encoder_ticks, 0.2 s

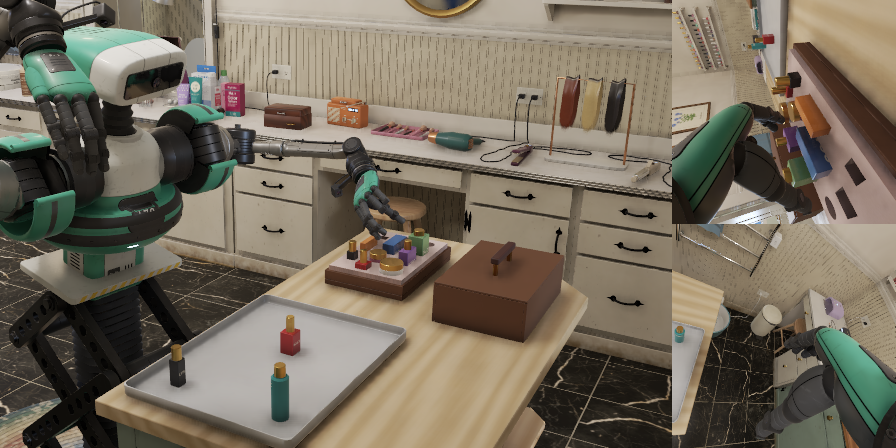R joints 134 62 -70 90 -98 111 -145, 464 -354 429, 0 0 -100, 98 -21 0, 96, tips 15 -12 123, 21 106 124, 4 106 125, -13 107 122, -28 104 102. L joints 120 128 -108 116 128 -53 -124, 393 473 97, 79 12 -61, -17 99 -2, 96, tips 15 12 123, 23 -105 124, 6 -101 126, -10 -40 66, -22 -39 60. Torso joints 210. Base. Camera 1370 -953 691, -59 74 -32, 78 63 1
3571,2751,1247,3068,933,3312,397,96,15,-12,123,21,106,124,4,106,125,-13,107,122,-28,104,102,3416,3499,818,3368,3506,1440,634,96,15,12,123,23,-105,124,6,-101,126,-10,-40,66,-22,-39,60,210,0,0,2048

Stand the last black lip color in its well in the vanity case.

3571,2751,1247,3067,933,3312,397,96,15,-12,123,21,106,124,4,106,125,-13,107,122,-28,104,102,3416,3499,818,3368,3507,1440,633,96,15,12,123,24,-106,125,6,-106,125,-10,-41,66,-21,-40,60,210,0,0,2048
